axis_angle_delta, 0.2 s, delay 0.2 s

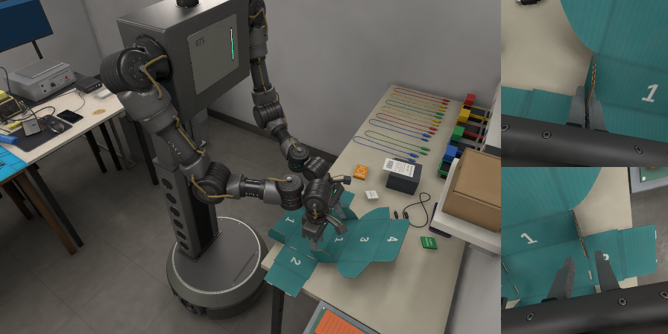R 555 -100 108, 11 0 -99, -1 -100 0, 30. L 571 114 36, 63 -1 -78, -1 -100 0, 2. Base. Camera 729 -713 997, -42 61 -68, 84 55 -2

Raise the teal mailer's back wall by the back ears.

right position: 1.7 0.1 -3.8; rotation: 0.00 1.00 -0.01 6.2
left position: -0.8 0.1 -0.3; rotation: -0.01 -1.00 0.00 12.8; gripper: 0.0
base: 0.0 0.0 0.0
